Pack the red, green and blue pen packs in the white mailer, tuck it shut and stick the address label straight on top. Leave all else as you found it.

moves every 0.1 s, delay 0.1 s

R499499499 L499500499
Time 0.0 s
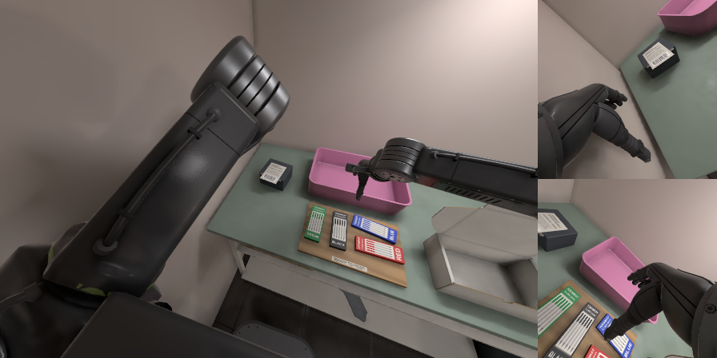C547 R569602342500600500528500596080t513490603i518589604m503590605r489590602l476588586e616546266 L457618356500600500472500404080t513510603i518411604m503410605r489410602l476412586e494524308 E516546

E490499
E465496
E435492
L500499499 E414489
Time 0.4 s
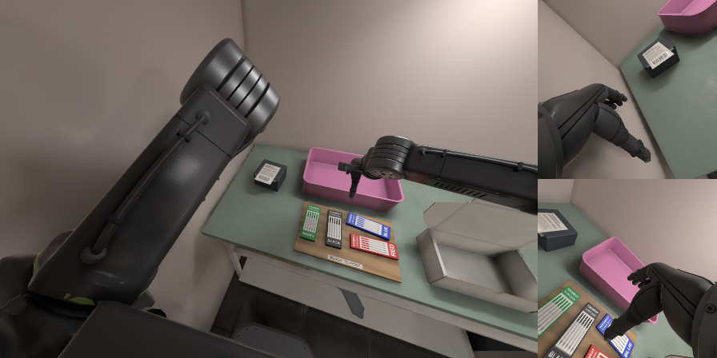C546 R557602349500600500517500599080t513490603i518589604m503590605r489590602l476588586e612546278 L443619350500600500483500401080t513510603i518411604m503410605r489410602l476412586e486524306 E510545

E413489
E435491
hold
hold
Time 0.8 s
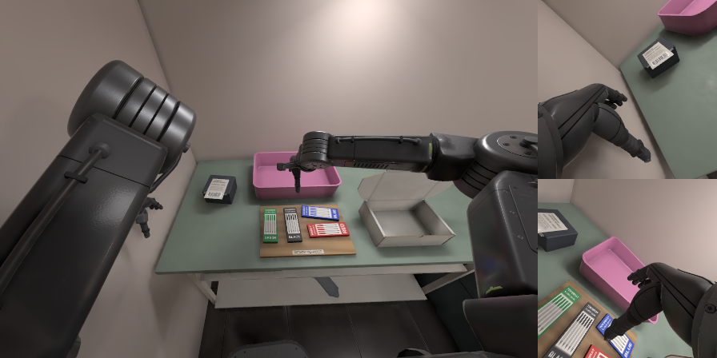C544 R519603359500600500487500599080t513490603i518589604m503590605r489590602l476588586e593547308 L410619326500600500513500401080t513510603i518411604m503410605r489410602l476412586e464525297 E492543

hold
hold
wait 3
R500497499 L499497499
R500491499e499492501 L499491499e499492500
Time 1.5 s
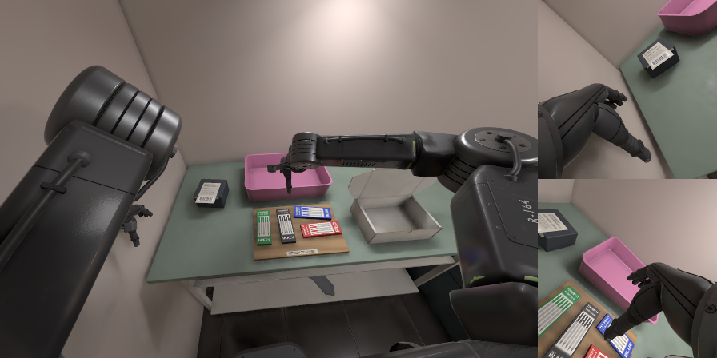C544 R517603359500600500485500599080t513490603i518589604m503590605r489590602l476588586e591547310 L409619324500600500515500401080t513510603i518411604m503410605r489410602l476412586e463525296 E491543

R500483499e499484501 L500483499e499484500
R500474498e499477501 L500475498e500477500
R500470498e499474500 L500470498e501473499
R500470498e499474500 L500471498e500474499
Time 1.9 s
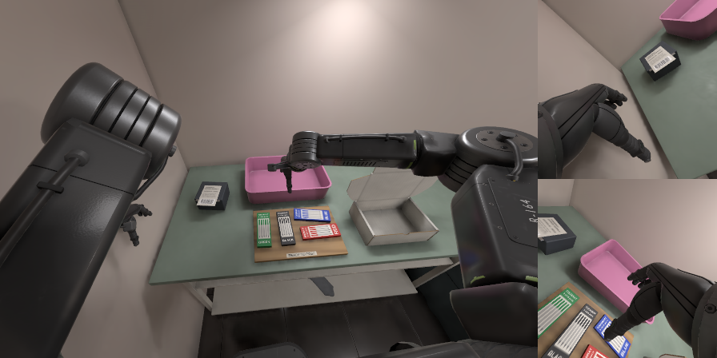C544 R517602359500600500485500599080t513490603i518589604m503590605r489590602l476588586e592547310 L409618324500600500515500401080t513510603i518411604m503410605r489410602l476412586e463524296 E491543

R500473499e499476501 L500473499e500475500
R499474499e499475501 L500474499e499475501
R499473499e498474501 L499473499e499474501
R499472499e499473501 L500473499e499474501
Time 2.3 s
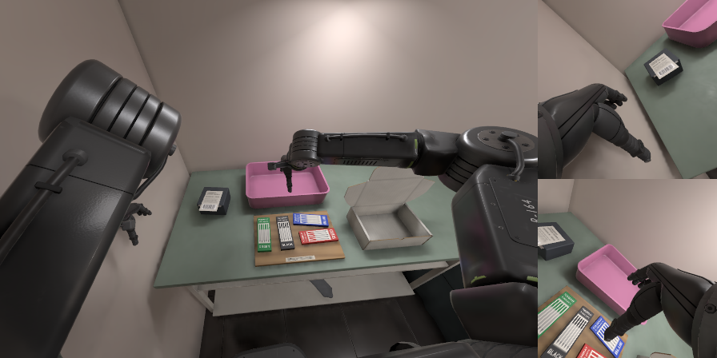C544 R517601359500600500485500599080t513490603i518589604m503590605r489590602l476588586e591547310 L409618324500600500515500401080t513510603i518411604m503410605r489410602l476412586e463524296 E491543

R500472499e499473501 L500473499e499474501
R500472499e499473501 L500472499e500473500
R500474499e499474501 L500474499e499475501
R500480498e498477501 L500480499e498480503
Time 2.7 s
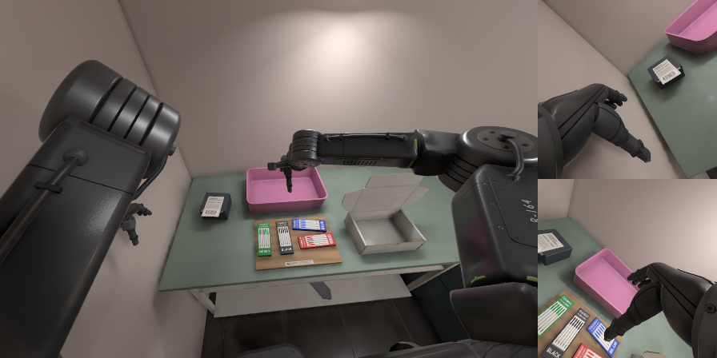C543 R517601359500600500485500599080t513490603i518589604m503590605r489590602l476588586e591547310 L409618324500600500515500401080t513510603i518411604m503410605r489410602l476412586e463524296 E491543

R500488498 L500488499
hold
L499499499
hold
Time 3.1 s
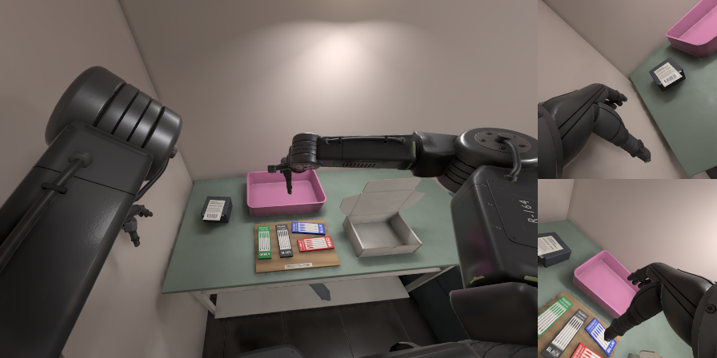C543 R517603359500600500485500599080t513490603i518589604m503590605r489590602l476588586e592547310 L409619325500600500515500401080t513510603i518411604m503410605r489410602l476412586e463525297 E491543

hold
hold
Le496496499
R499499499 Le487488497
Le477480494
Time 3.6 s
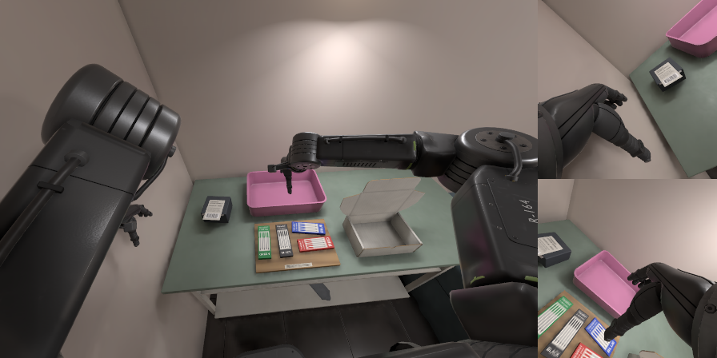C544 R517603359500600500485500599080t513490603i518589604m503590605r489590602l476588586e591547310 L409619324500600500515500401080t513510603i518411604m503410605r489410602l476412586e461524296 E491543

Le474479493
hold
L500499498
hold
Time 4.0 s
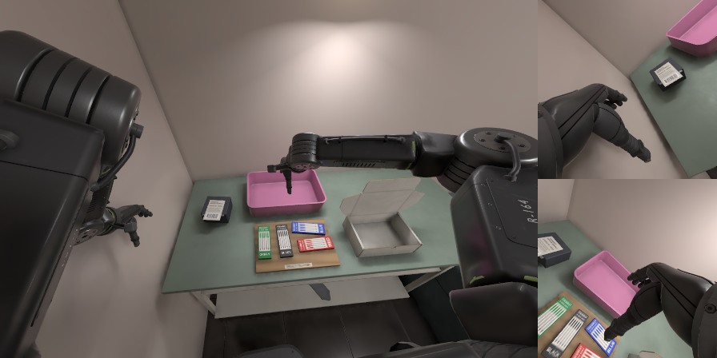C543 R517603359500600500485500599080t513490603i518589604m503590605r489590602l476588586e592547310 L409620324500600500515500401080t513510603i518411604m503410605r489410602l476412586e455518294 E491543

hold
hold
hold
B500499500
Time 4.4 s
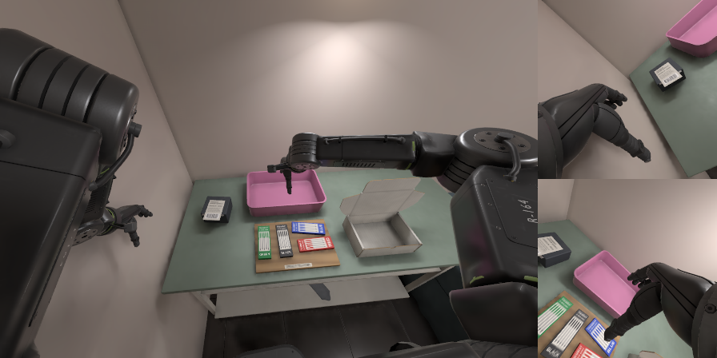C544 R517603359500600500485500599080t513490603i518589604m503590605r489590602l476588586e591547310 L409619324500600500515500401080t513510603i518411604m503410605r489410602l476412586e455518294 E491543

B500496500
B500489499
B500482499
B500474499
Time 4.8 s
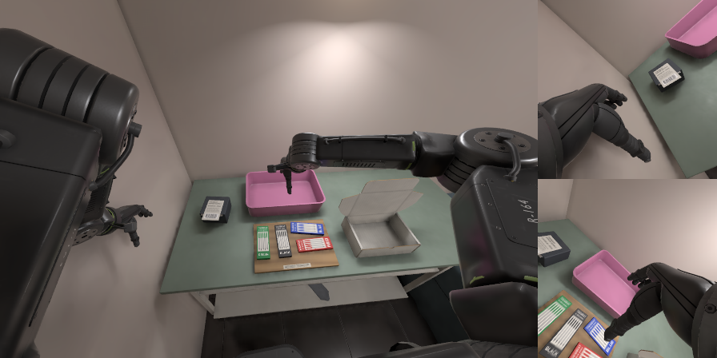C543 R517603359500600500485500599080t513490603i518589604m503590605r489590602l476588586e593547310 L409620324501600500515500401080t513510603i518411604m503410605r489410602l476412586e457518294 E491543

B501468498
B501461497
B500456497
B500451498
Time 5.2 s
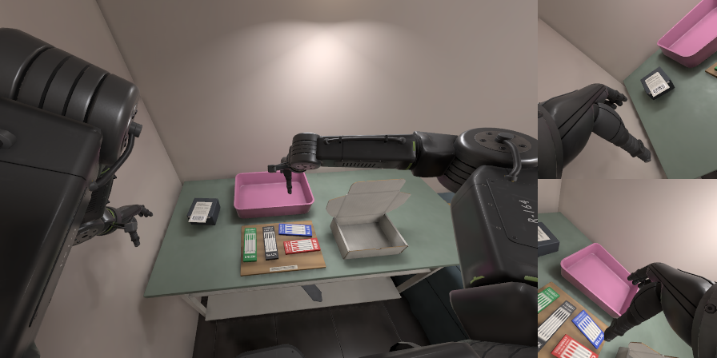C544 R517603359500600500485500599080t513490603i518589604m503590605r489590602l476588586e592547310 L409620324500600500515500401080t513510603i518411604m503410605r489410602l476412586e456518294 E491543

B501446497
B501442497
B500438496
B500436496
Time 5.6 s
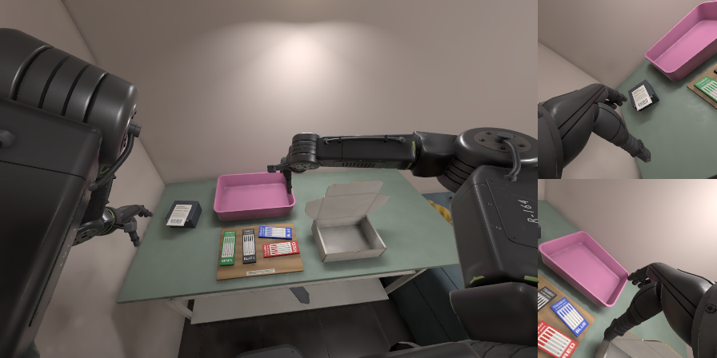C544 R517603359500600500485500599080t513490603i518589604m503590605r489590602l476588586e592547310 L409620324500600500515500401080t513510603i518411604m503410605r489410602l476412586e456518294 E491543

B501433496
B501432496
B501432496
B500433496
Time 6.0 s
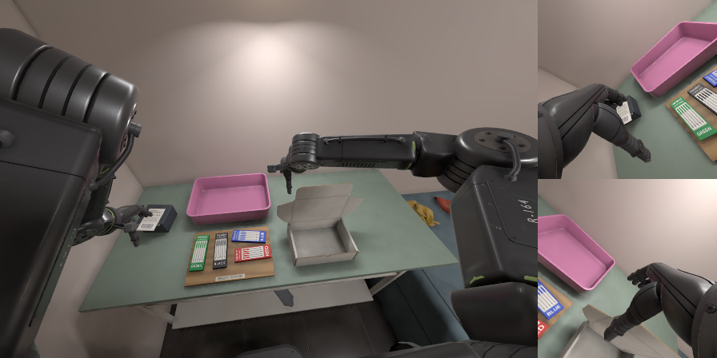C544 R517603359500600500485500599080t513490603i518589604m503590605r489590602l476588586e591547310 L409619324500600500515500401080t513510603i518411604m503410605r489410602l476412586e455518294 E491543

B500434497
B501436497
B501438496
B501441496
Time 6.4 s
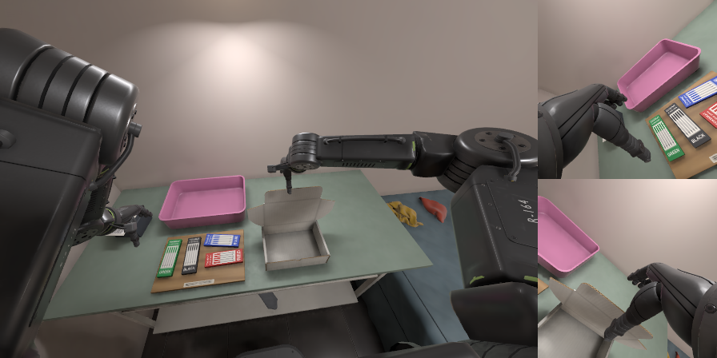C543 R517603359500600500485500599080t513490603i518589604m503590605r489590602l476588586e591547310 L409619324500600500515500401080t513510603i518411604m503410605r489410602l476412586e455518294 E491543

B500446497
B500451497
B500456497
B501461498
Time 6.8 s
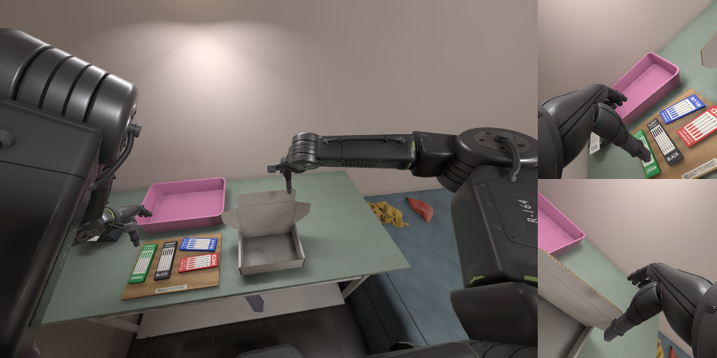C544 R516603359500600500485500599080t513490603i518589604m503590605r489590602l476588586e590547310 L408619324500600500515500401080t513510603i518411604m503410605r489410602l476412586e454518294 E491543

B501468499
B500475499
B500482499
B500489499
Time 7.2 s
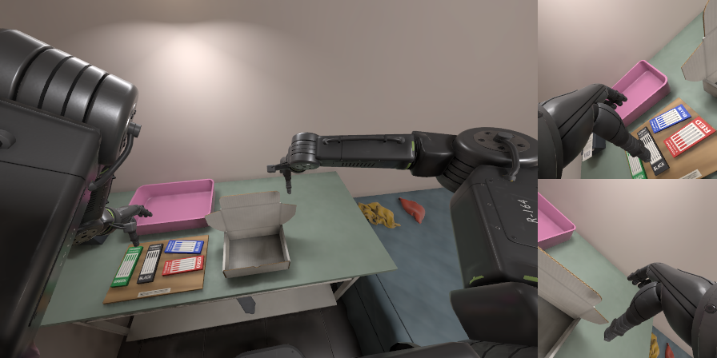C544 R516603359500600500485500599080t513490603i518589604m503590605r489590602l476588586e590547310 L408619324500600500515500401080t513510603i518411604m503410605r489410602l476412586e454518294 E491543

hold
hold
hold
hold
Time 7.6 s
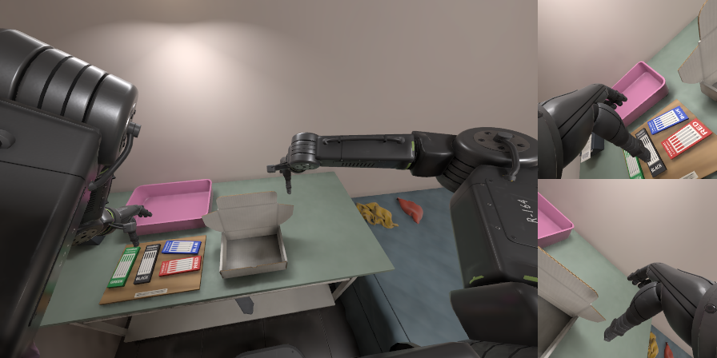C543 R517603359500600500485500599080t513490603i518589604m503590605r489590602l476588586e592547310 L409620324500600500515500401080t513510603i518411604m503410605r489410602l476412586e455518294 E491543

hold
hold
R500499499
R495500498500498501500
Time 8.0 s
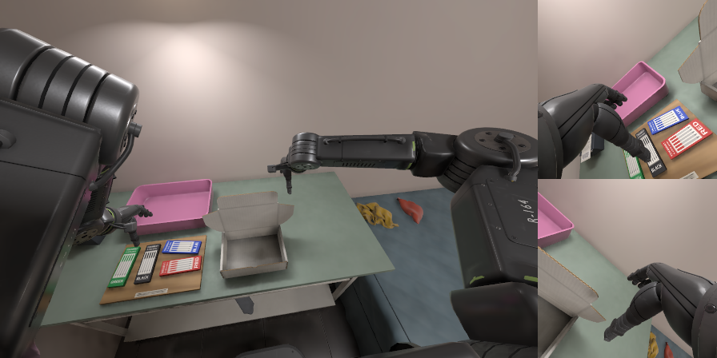C544 R517603359500600500485500599080t513490603i518589604m503590605r489590602l476588586e591547310 L409619324500600500515500401080t513510603i518411604m503410605r489410602l476412586e455518294 E491543

R487502497501496504500
R478504496502494507500e495515504
R470505494502491510500e496522504
R463505493503489513500e494530504 Le499500500
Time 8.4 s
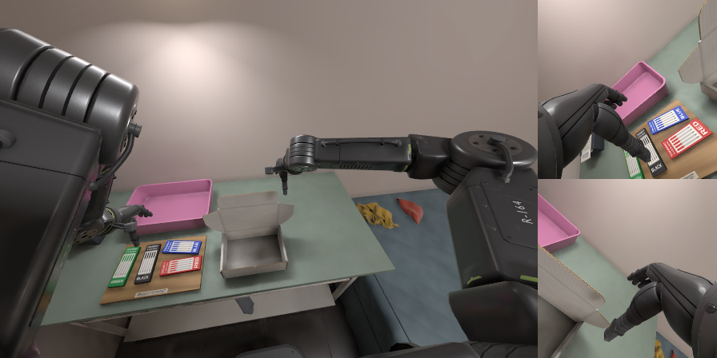C543 R510604359493600501478498598080t513490603i518589604m503590605r489590602l476588586e590551311 L409619324500600500515500401080t513510603i518411604m503410605r489410602l476412586e455518294 E491543

R457504491504487516500e494537503
R453502489505486520500e494542501
R450500487506485523500e494548498
R451496486507485526500e493554494
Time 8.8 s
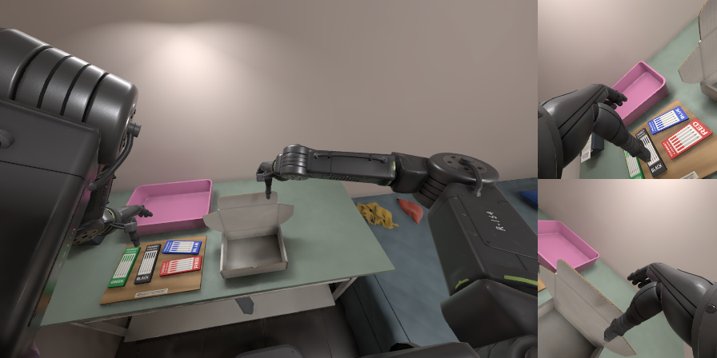C544 R494606355472596503464487592080t513490603i518589604m503590605r489590602l476588586e588565312 L409620324500600500515500401080t513510603i518411604m503410605r489410602l476412586e455518294 E491543

R455491487508487529500e493559489
R463487489510490531500e494564482
R474485493511493532500e495566475
R487485497513497532500e496567467
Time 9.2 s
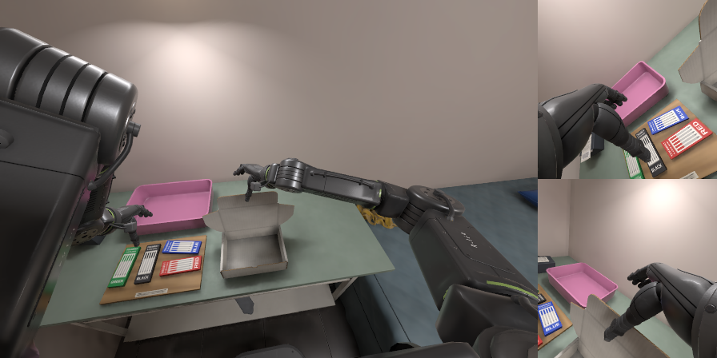C544 R479601352440580506460464584080t513490603i518589604m503590605r489590602l476588586e586585307 L409619324500600500515500401080t513510603i518411604m503410605r489410602l476412586e455518294 E491543

R503487502514501531500e497566459
R519492506516505529500e498565450
R535499509517510525500e499561441
R551509510517514521500e499556434
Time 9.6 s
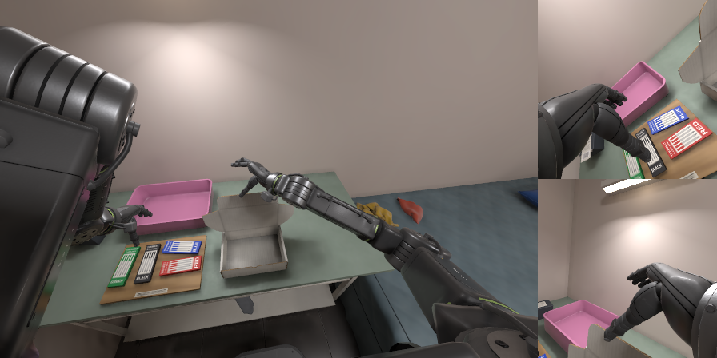C544 R482596354417553520480439577080t513490603i518589604m503590605r489590602l476588586e586607291 L409619324500600500515500401080t513510603i518411604m503410605r489410602l476412586e455518294 E491543

R564519507517518515500e500548428
R574530502517520509500
R580537494516521503500
R584544485515521496500
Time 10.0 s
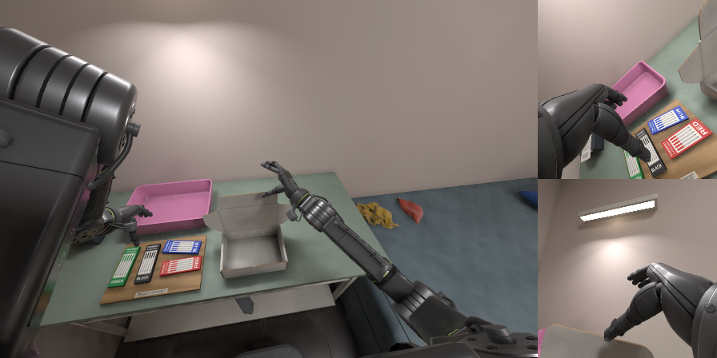C543 R506604357419535547505424564080t513490603i518589604m503590605r489590602l476588586e587621265 L409619324500600500515500401080t513510603i518411604m503410605r489410602l476412586e455518294 E491543

R585547476514520491500
R583548468512518486500e503505423
R578546461509515483500e502498428
R572543457507513480500e502493433
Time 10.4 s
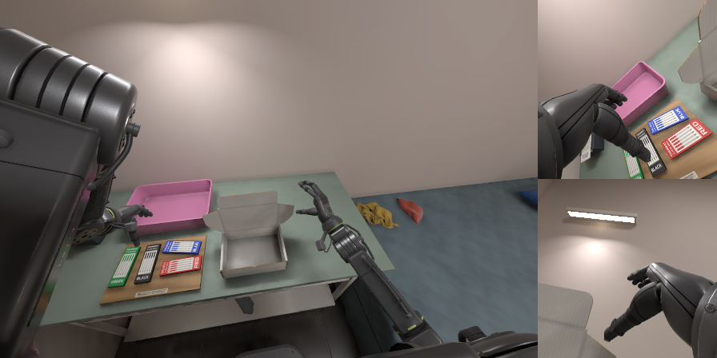C543 R536621348436536568506414551080t513490603i518589604m503590605r489590602l476588586e589624238 L409619325500600500515500401080t513510603i518411604m503410605r489410602l476412586e455518294 E491543

R564539454505510480500e502488440
R557533455503507480500e502485448
R549528457501505481500
R540522461500503483500
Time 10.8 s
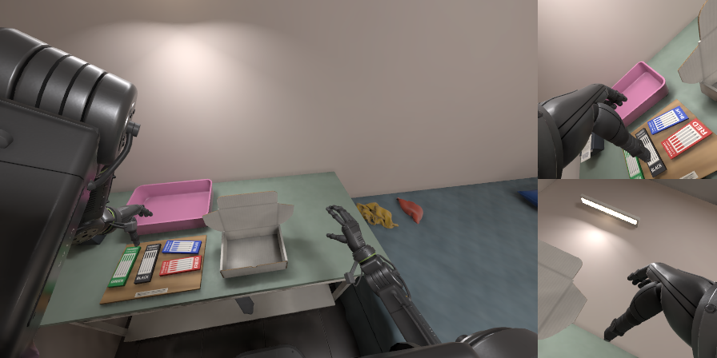C543 R558633333453546575489412547080t513490603i518589604m503590605r489590602l476588586e590619219 L409619325500600500515500401080t513510603i518411604m503410605r489410602l476412586e455518295 E491543

R532517467500502486500e502485471
R523512474500501489500e500489478
R515508482500501492500e499493486
R507504490e500496493
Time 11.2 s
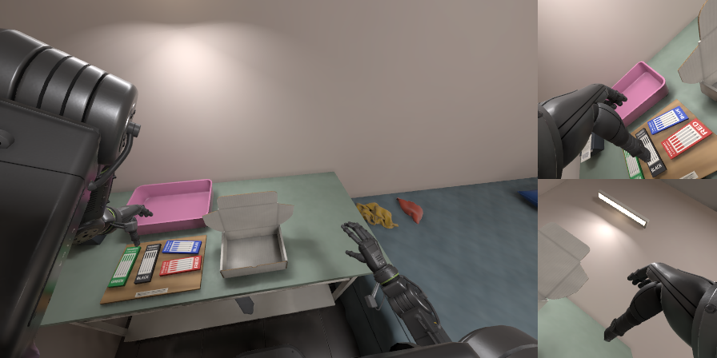C543 R568639324462552576478415547080t513490603i518589604m503590605r489590602l476588586e591614210 L409620325500600500515500401080t513510603i518411604m503410605r489410602l476412586e455518295 E491543

Re501498498
hold
R500499499
hold
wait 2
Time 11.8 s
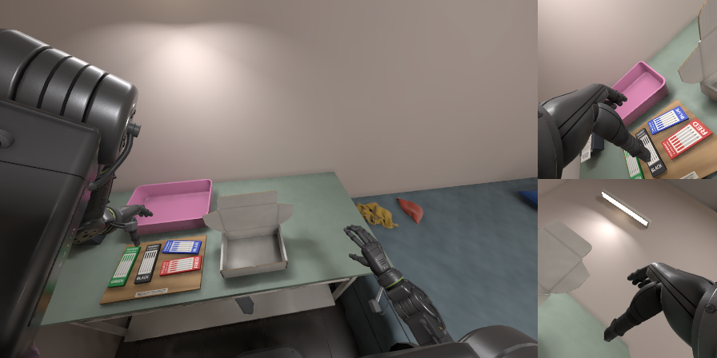C543 R568639323463553576477415547080t513490603i518589604m503590605r489590602l476588586e591614209 L409620325500600500515500401080t513510603i518411604m503410605r489410602l476412586e455518295 E491543

hold
R499499498
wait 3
L499500498
L495503496498503503500
L485509491493508508500
R499499499 L470516483485516516500e491515508
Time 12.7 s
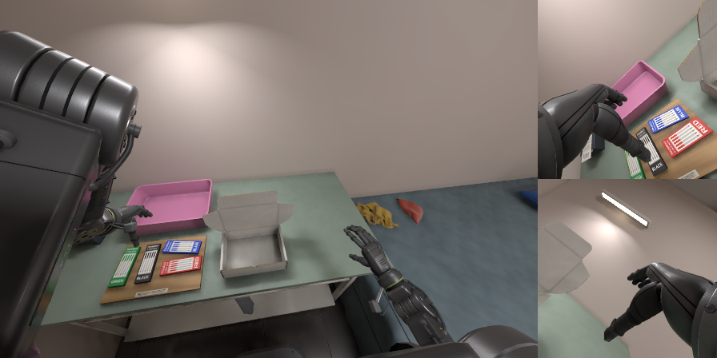C543 R568639323463553576477415547080t513490603i518589604m503590605r489590602l476588586e591614209 L407621324497600497512498401080t513510603i518411604m503410605r489410602l476412586e454520296 E491543

L451523472477525524500e485522511
L431525462468536531500e480530513
L410521452458546537500e477540515
L391510445447556542500e476549515
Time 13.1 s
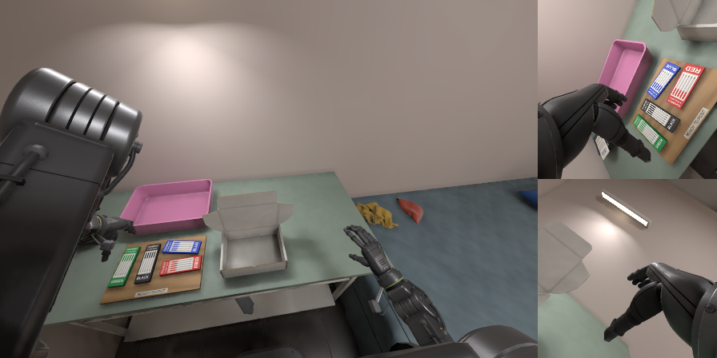C543 R568639323463553576477415547080t513490603i518589604m503590605r489590602l476588586e591613209 L384628311458587473480462410080t513510603i518411604m503410605r489410602l476412586e447529300 E491543

L376492444436566545500e472555512
L368472452424573545500e472561508
L368452470412578543500
L379439497401581539500
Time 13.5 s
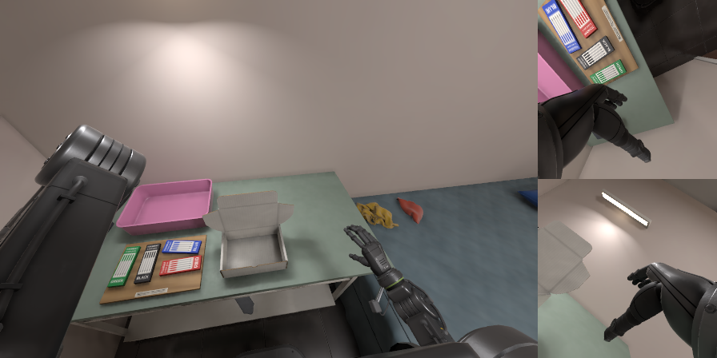C543 R568638323463553576477415547080t513490603i518589604m503590605r489590602l476588586e592613209 L338619294404525486475403499080t513510603i518411604m503410605r489410602l476412586e437549303 E491543

L400438528392580536500
L426452555386577533500
L454477572384572532500
L480506577386567530500
